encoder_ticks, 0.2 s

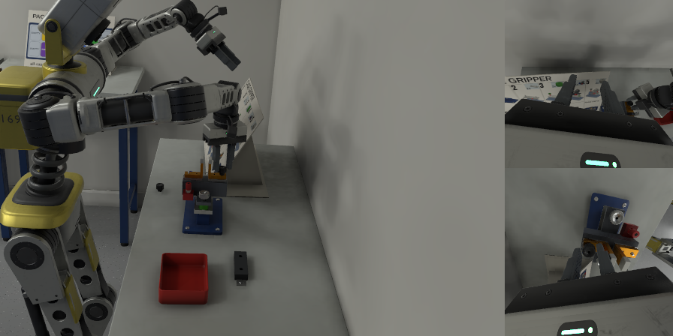R joints 102 2 -106 79 -75 78 141, 440 55 165, 0 0 -100, -92 -40 0, 28. L joints 110 80 -79 122 -96 70 32, 462 297 390, 75 -18 -64, -24 -97 0, 45. Torso joints 470. Base. Camera 391 -1369 821, 8 90 -42, 100 -5 8
3207,2065,847,2942,1194,2934,3647,28,3301,2962,1150,3440,961,2850,2408,45,470,0,0,2048

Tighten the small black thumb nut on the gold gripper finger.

3196,2071,873,2943,1176,2956,3339,31,3301,2962,1150,3440,961,2850,2408,45,470,0,0,2048
